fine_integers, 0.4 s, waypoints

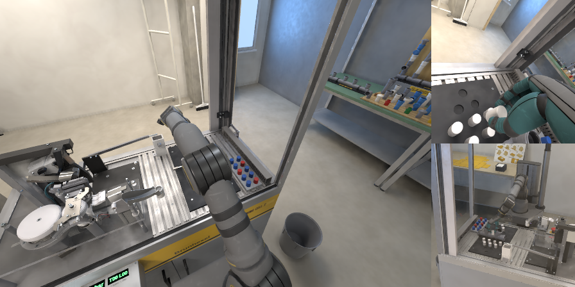R 633 -36 112, 9 6 -99, 51 -86 -1, 15, tips 13 26 104, 17 53 105, 3 53 105. Base. Camera 17 123 619, 69 -33 -65, -43 -90 0
63273,-3628,11242,-29916,-8285,-1563,1458,1302,2610,10427,1750,5347,10490,298,5310,10471,0,0,0

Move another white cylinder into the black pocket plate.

68099,-2876,3978,-29895,-7967,-2260,9,1287,3045,10322,1798,4968,10390,317,5235,10482,-2,1,0
